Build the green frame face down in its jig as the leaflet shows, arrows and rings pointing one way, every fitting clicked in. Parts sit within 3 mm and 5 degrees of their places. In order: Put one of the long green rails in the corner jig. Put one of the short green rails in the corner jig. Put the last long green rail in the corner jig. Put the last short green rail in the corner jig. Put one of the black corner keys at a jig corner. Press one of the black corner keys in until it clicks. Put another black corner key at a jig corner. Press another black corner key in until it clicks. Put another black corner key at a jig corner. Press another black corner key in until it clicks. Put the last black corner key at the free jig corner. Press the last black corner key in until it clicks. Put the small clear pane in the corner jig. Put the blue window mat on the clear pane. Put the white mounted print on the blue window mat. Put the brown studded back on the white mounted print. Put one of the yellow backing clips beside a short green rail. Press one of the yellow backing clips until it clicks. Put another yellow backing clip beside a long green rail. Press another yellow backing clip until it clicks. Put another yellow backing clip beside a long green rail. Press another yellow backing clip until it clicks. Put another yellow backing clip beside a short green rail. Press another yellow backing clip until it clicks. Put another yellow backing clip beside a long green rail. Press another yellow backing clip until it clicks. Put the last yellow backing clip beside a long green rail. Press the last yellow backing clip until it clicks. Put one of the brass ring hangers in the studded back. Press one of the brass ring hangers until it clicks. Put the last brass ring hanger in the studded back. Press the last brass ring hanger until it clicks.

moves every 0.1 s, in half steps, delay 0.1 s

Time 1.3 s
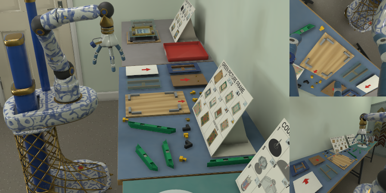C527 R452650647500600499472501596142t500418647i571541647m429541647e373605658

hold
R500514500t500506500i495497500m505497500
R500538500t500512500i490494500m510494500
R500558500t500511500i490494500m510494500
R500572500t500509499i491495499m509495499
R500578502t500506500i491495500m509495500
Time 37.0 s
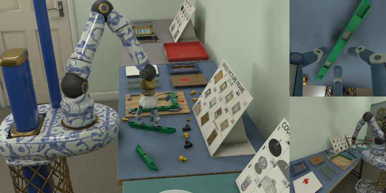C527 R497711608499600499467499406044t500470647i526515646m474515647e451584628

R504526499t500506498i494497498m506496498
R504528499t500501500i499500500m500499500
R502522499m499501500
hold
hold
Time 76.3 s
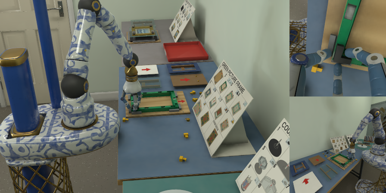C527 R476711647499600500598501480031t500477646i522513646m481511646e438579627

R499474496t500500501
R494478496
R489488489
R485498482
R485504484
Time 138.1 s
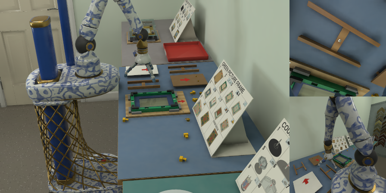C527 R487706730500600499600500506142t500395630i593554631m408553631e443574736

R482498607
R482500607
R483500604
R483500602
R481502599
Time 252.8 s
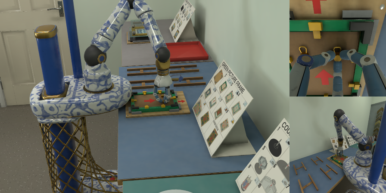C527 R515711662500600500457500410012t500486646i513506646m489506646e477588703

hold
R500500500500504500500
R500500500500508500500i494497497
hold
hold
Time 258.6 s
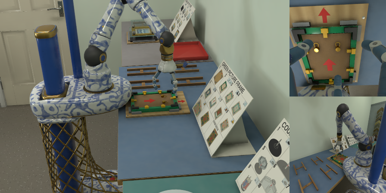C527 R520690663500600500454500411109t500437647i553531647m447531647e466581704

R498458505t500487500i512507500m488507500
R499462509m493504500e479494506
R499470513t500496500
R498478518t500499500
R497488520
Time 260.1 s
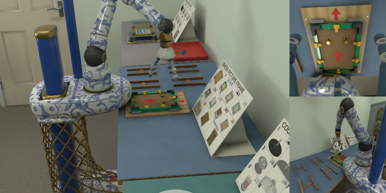C527 R519678671500600500454500411142t500418647i571541647m429541647e455578706

hold
hold
hold
hold
hold
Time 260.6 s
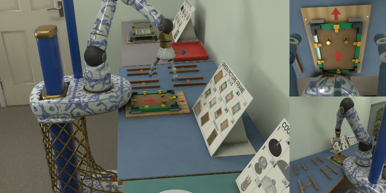C527 R519678671500600500454500411142t500418647i571541647m429541647e455578706

done
